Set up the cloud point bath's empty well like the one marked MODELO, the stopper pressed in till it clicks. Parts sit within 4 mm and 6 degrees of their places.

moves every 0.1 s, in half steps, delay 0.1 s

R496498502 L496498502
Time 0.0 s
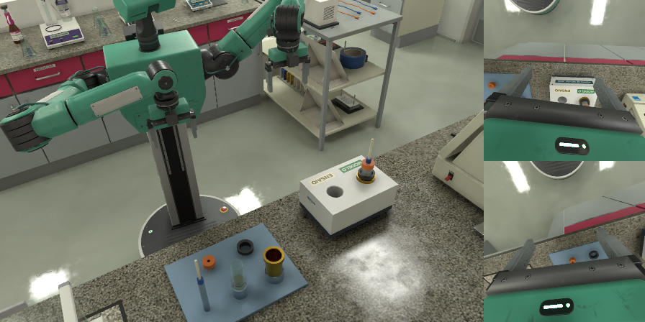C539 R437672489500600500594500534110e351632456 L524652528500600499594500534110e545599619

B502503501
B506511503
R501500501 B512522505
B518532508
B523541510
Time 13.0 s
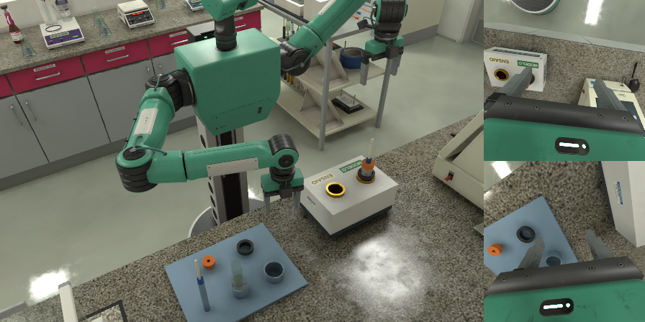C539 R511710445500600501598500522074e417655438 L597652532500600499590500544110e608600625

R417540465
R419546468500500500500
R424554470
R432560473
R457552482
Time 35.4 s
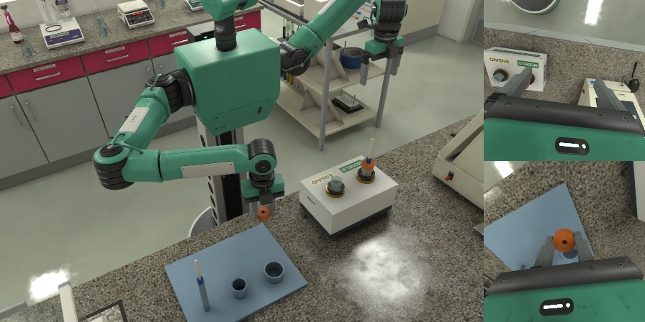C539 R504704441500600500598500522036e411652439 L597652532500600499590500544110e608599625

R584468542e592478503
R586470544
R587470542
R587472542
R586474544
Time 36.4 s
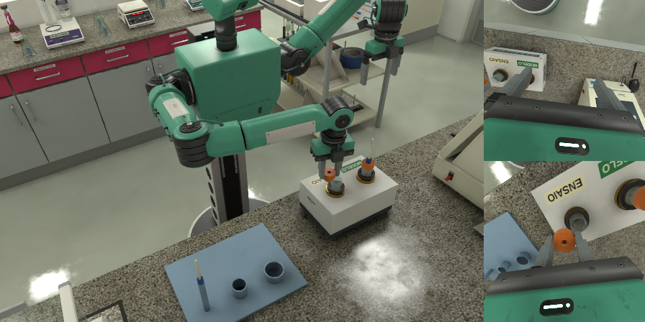C539 R553691465500600501598500522036e461644448 L597652532500600499590500544110e608600625

R514508509
hold
R496498501
hold
hold
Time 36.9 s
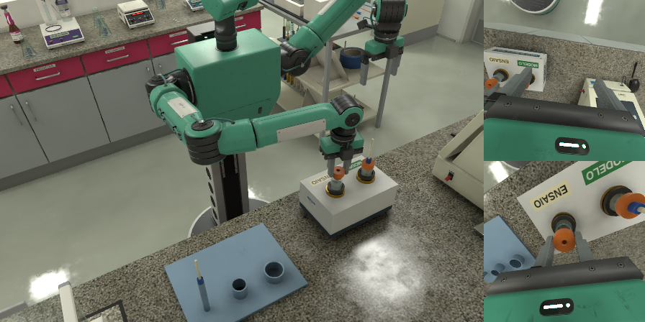C539 R558692467500600500598500522036e466645450 L597652532500600499590500544110e608600625

hold
R496500501
R496504501501500501500
R496508501
R497508503
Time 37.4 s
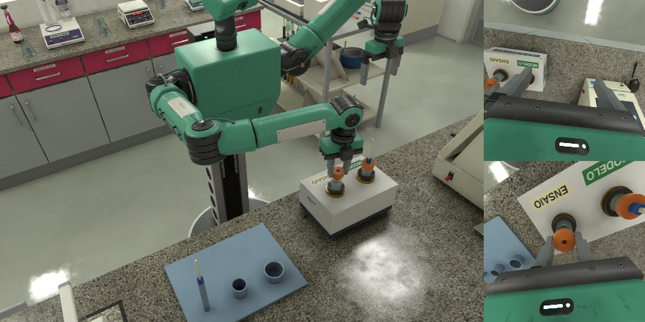C539 R558693467500600501598500522036e466645450 L597652532500600499590500544110e608600625

R497508503499500501500
R496510501
R496510501
R496508501
R496508501
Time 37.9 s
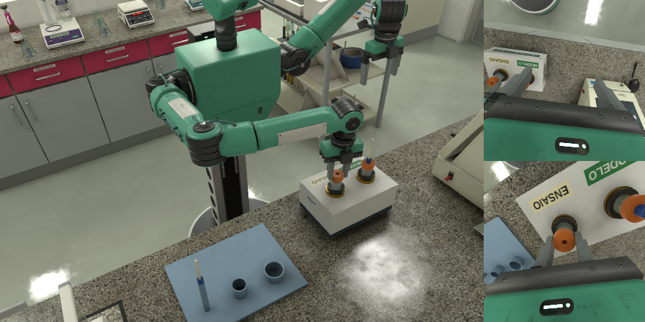C539 R558696467499600500598501522036e466646450 L597652532500600499590500544110e608600625

R499508501
R499508501
R497508503
R496512501
R497518500
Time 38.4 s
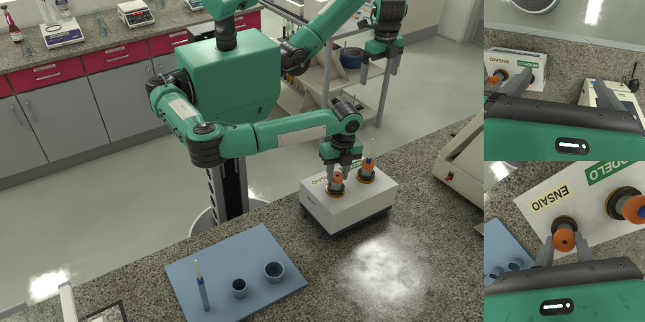C539 R558698467499600500598501522036e466647450 L597652532500600499590500544110e608599625

R497522500
R497526500
R497498500
hold
hold
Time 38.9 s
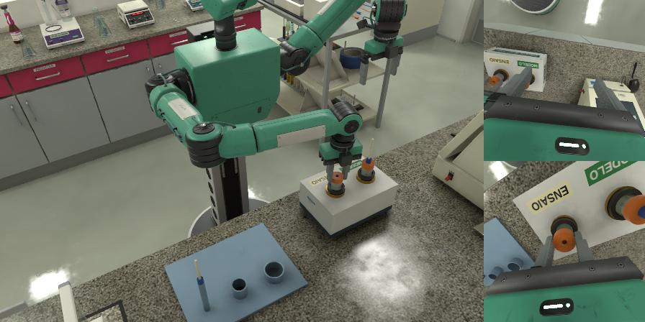C539 R558698467499600500598501522036e466648450 L597652532500600499590500544110e608600624

hold
hold
hold
hold
R497500503500500500518
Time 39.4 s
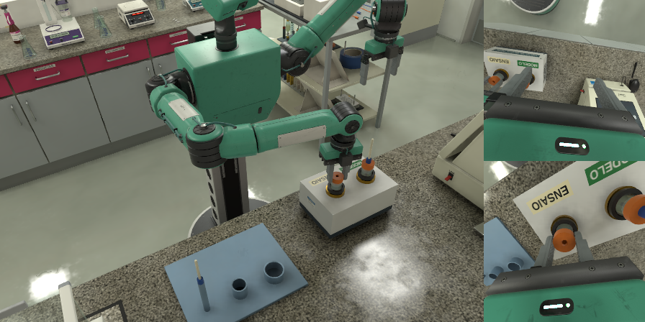C539 R558698467499600500598501522036e466648450 L597652532500600499590500544110e608600625

hold
hold
hold
R497486500
R497466500
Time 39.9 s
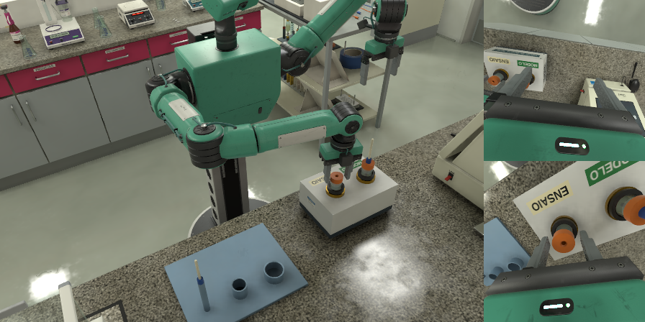C539 R558698467499600500598501522054e466647450 L597652532500600499590500544110e608600625

R490448495
R477436486
R459434470
R437442452
R425454441501500499479
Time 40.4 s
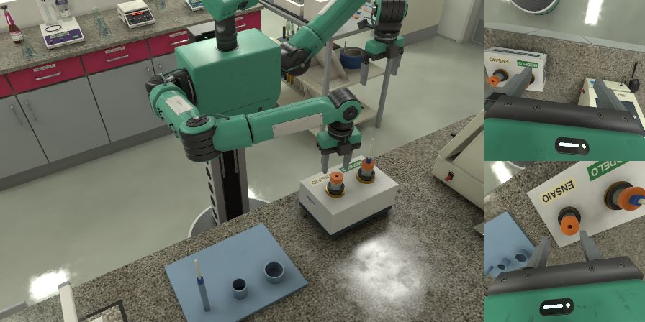C539 R553685464499600500598501522054e462641449 L597652532500600499590500544110e608600625

R418464437
R417472435
R418478437
R417480435
R415484434
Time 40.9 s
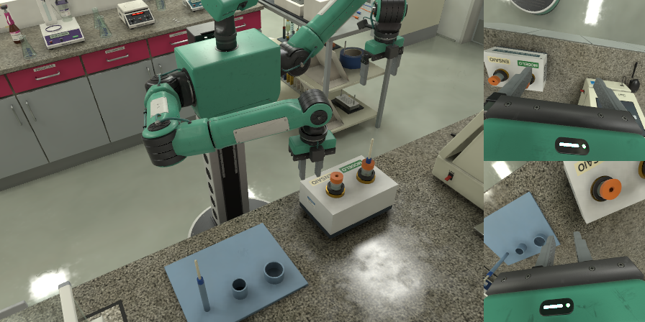C539 R530675444500600501597500522033e436639442 L597652532500600499590500544110e608600625

R414488432
R415492434e427498497
R414494435e431502498
R415496437e435508500
R415500434
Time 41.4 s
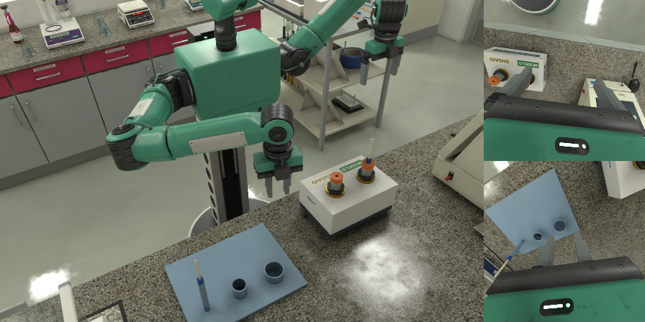C539 R507672425500600501597500522033e415639440 L597652532500600499590500544110e608600625

R415500434
R415502434
R415502434
R414506435
R415508434499500499500
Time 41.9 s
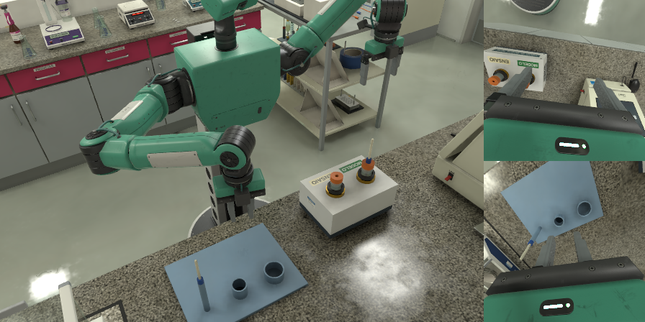C539 R484673406500600501597500522033e399643442 L597652532500600499590500544110e608600625

R417512435
R419516438
R429522446
R451524464e483506505
R471520480
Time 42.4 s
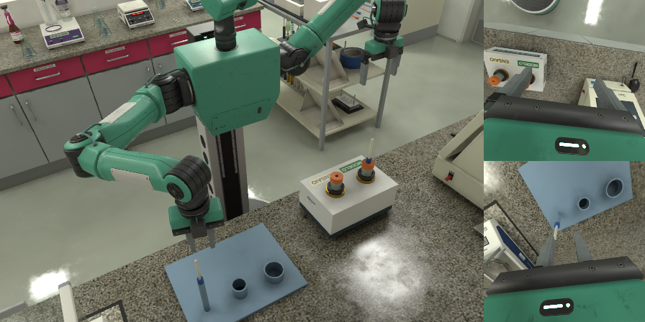C539 R464678390501600501597499522033e390646444 L597652532500600499590500544110e608600625

R488508492
hold
hold
hold
hold
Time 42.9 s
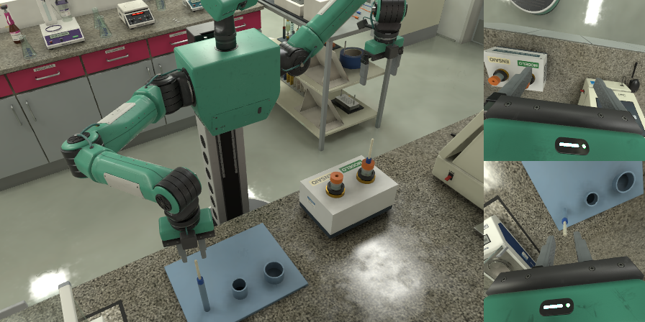C539 R460680387501600500597499522033e389646445 L597652532500600499590500544110e608600625

R501518501
R501538501499500501500
R499548501
R499548501
R499542501
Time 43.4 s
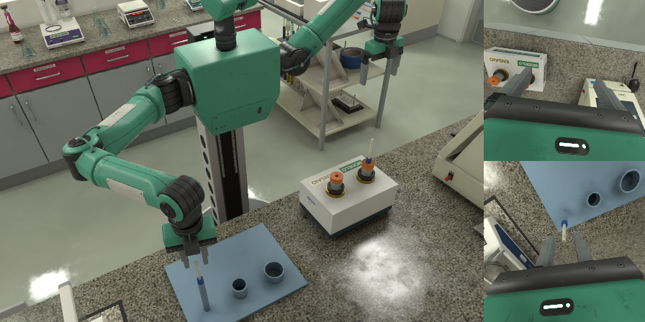C539 R461689387500600500597500522033e388650444 L597652532500600499590500544110e608600625

R497532503
R498522504
R500512503
R500504503
hold
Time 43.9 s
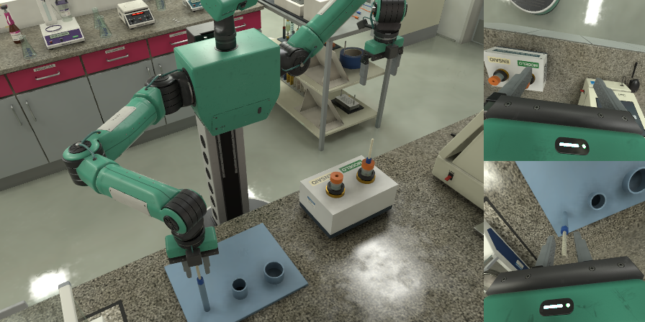C539 R461696387500600500598500522033e387653444 L597652532500600499590500544110e608600625

R499498501500500500473
R499498501
hold
R500500503
hold
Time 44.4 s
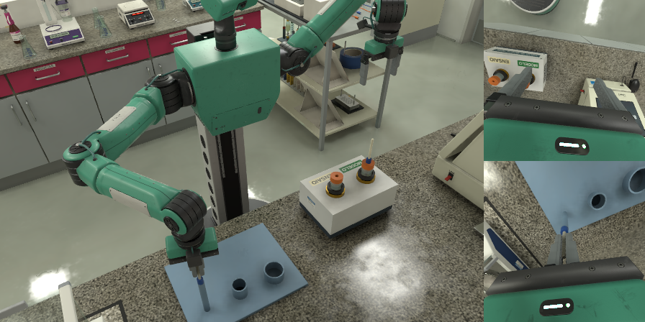C539 R461696387500600500598500522006e387653444 L597652532500600499590500544110e608600625

hold
R499476501
R499450501
R500428503
R500416503
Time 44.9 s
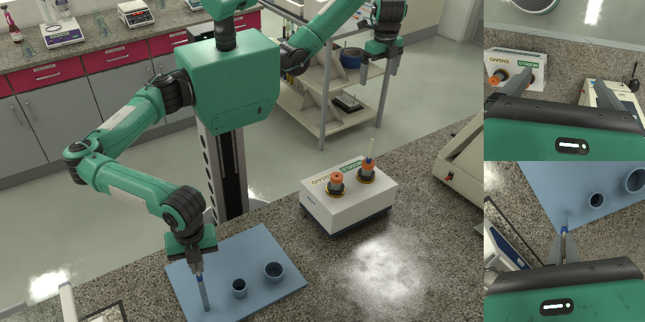C539 R461691387500600500597500522006e388651444 L597652532500600500590500544110e608600625

R499408501
R500408500
R500410500e522444504
R500414503e521434508
R504428507e518446508
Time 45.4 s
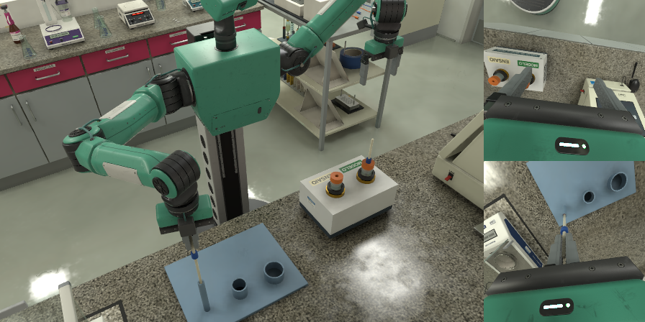C539 R461667387500600500597500522006e392639445 L597652532500600500590500544110e608600625

R513446515e520456507
R538462533e524454508
R561468552e528458507
R576474566e532470503
R582478569e543476499
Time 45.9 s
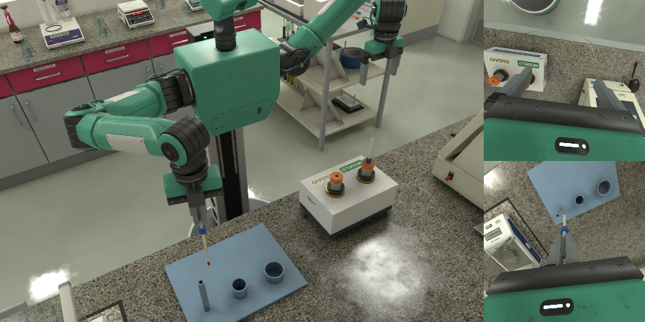C539 R469653394500600500597500522006e397626447 L597652532500600500590500544110e608600625

R583482570
R580484570
R580486570
R583486570
R583488570
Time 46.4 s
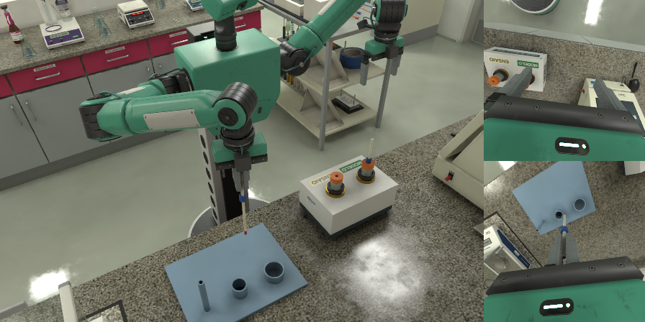C539 R492649413499600500597501522006e409620447 L597652532500600500590500544110e608600625

R582490572e565480506
R582492572e568478509
R582492572
R582492572
R583494570
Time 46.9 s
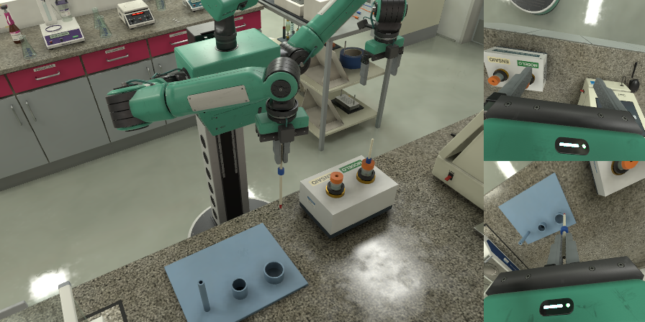C539 R518646435499600500597501522006e431614449 L597652532500600499590500544110e608600625

R580496567
R580498570e578488523
R582500572499500499500e581488529
R580500570e582494531
R579506569e581500532
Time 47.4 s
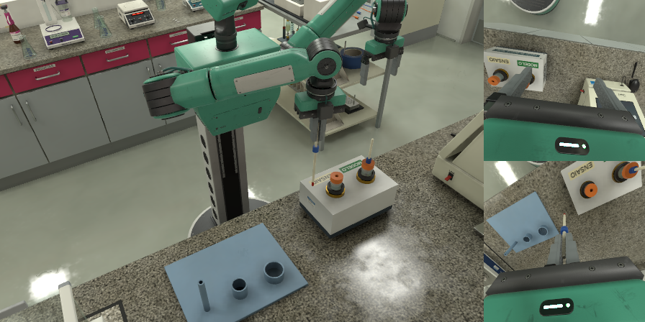C539 R542646454499600499597501522006e453611456 L597652532500600500590500544110e608600625

R575512564e578502535
R554516548
R532518533
R512512516
hold
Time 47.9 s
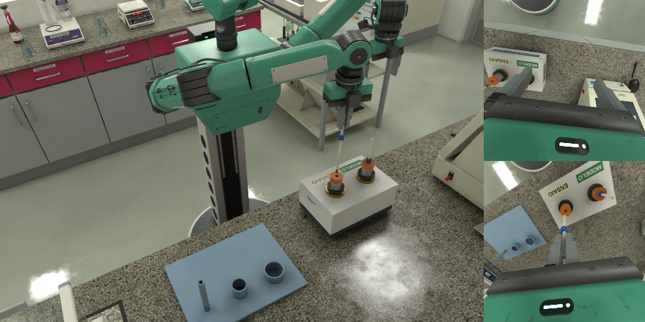C539 R558650467499600499598501522006e465612462 L597652532500600499590500544110e608599625

hold
hold
hold
hold
hold
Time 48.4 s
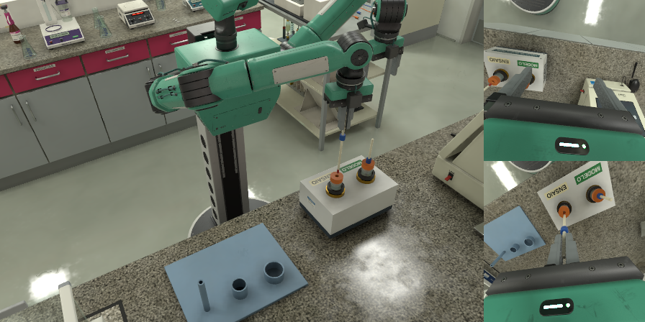C539 R558651467500600500597500522006e466612462 L597652532500600499590500544110e608600625

hold
hold
R493506501501500499500
R493514501503500500500
R494514500503500500500
R496514501
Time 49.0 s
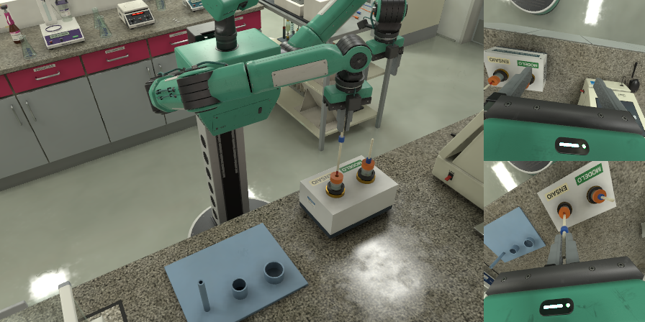C539 R558653467500600501597500522006e465613461 L597652532500600499590500544110e608600625

R496516501
R496522501
R496536501
R496550501
R497558503
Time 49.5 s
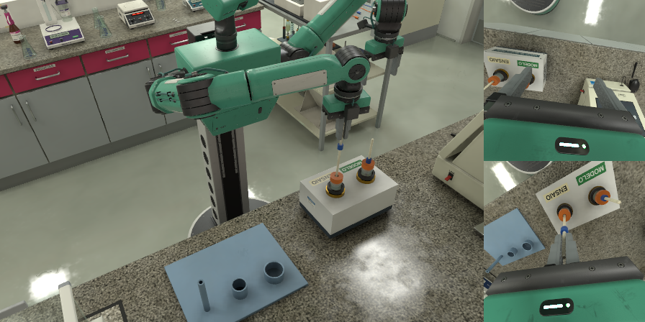C539 R557660467500600501597500522006e465616459 L597652532500600499590500544110e608600625

R497558503
R496556501
R494558503
R496554501e503522492
R497548503
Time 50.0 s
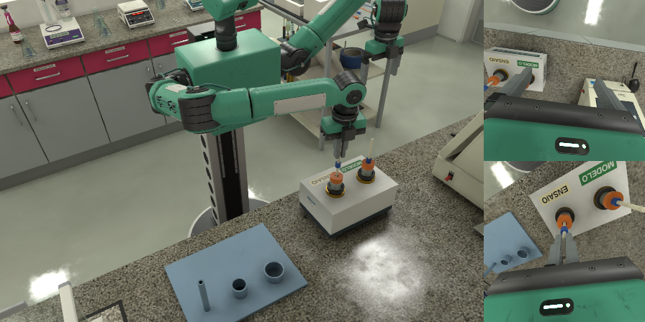C539 R557677467500600501597500522006e464624455 L597652532500600499590500544110e608600625

R497536503
R497522503
R496508501
R496502501
hold
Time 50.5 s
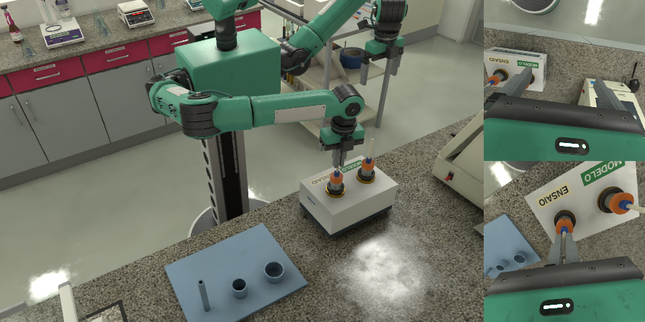C539 R557685467500600501598500522006e464628454 L597652532500600499590500544110e608599625

hold
R497498500500500500517
hold
hold
hold
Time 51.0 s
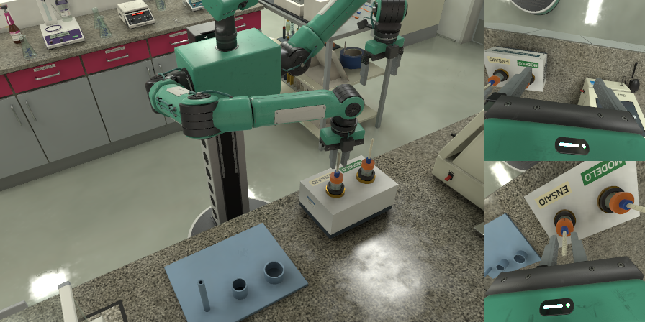C539 R557685467500600501598500522023e464628454 L597652532500600499590500544110e608599625

R497494503
R497478503
R497460500
R497438500
R497424503500500500540
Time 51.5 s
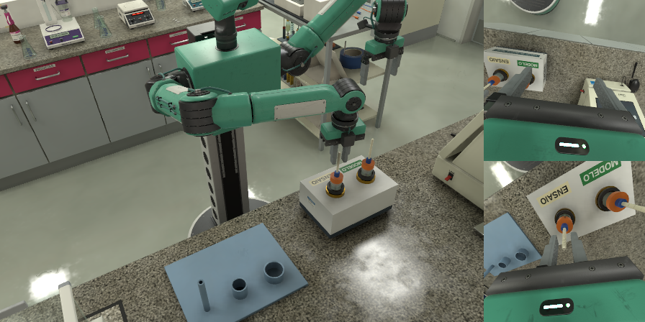C539 R557676467500600501597500522023e464624455 L597652532500600499590500544110e608599625

R494420505500500500540
R488422511500500500540
R473440530500500500540
R460458548500500500540e473468503
R451474559500500500533e469470501
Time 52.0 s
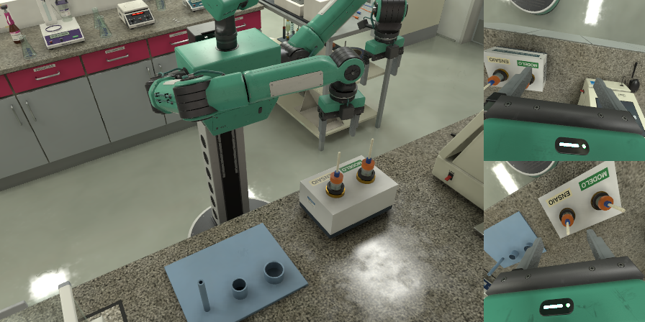C539 R554660472500600501597500522088e462617457 L597652532500600499590500544110e608599625

R450486561
R459492551
R470494535
R483496520
hold
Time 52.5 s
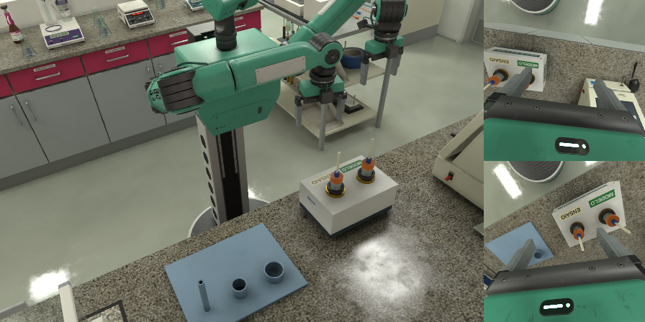C539 R544657485500600501597500522110e454611457 L597652532500600499590500544110e608599625

hold
hold
hold
hold
hold
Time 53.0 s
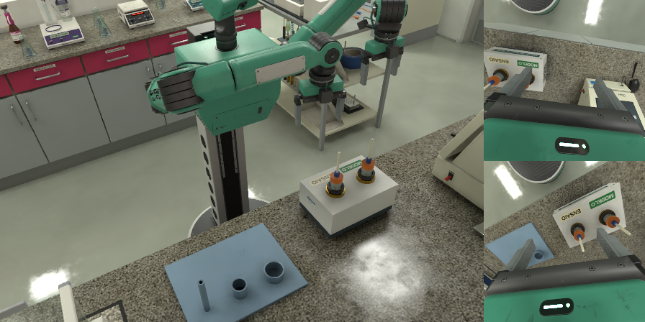C539 R544657485500600501597500522110e454611457 L597652532500600499590500544110e608599625

hold
hold
hold
R496498501
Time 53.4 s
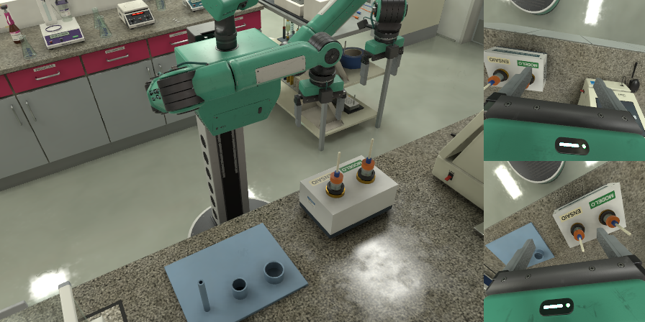C539 R544657485500600501597500522110e455611457 L597652532500600499590500544110e608599625

done
